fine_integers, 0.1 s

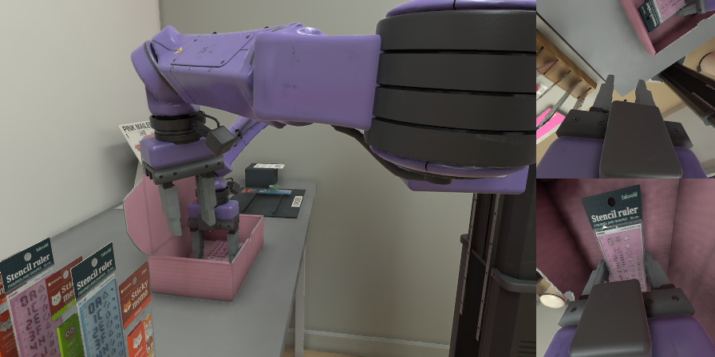R 478 48 18, -1 0 -100, 100 -6 -1, 64. L 445 265 182, -1 -14 -99, -75 -65 10, 40. Base. Camera 267 735 358, 14 -96 -23, -99 -14 -1
47819,4794,1799,-22869,-21477,89,6427,44508,26484,18166,27385,-12381,716,4042,0,0,0

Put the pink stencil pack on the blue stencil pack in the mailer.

47818,4781,1672,-22885,-21472,84,7627,44545,26487,18145,27398,-12387,708,4042,-1,0,-1
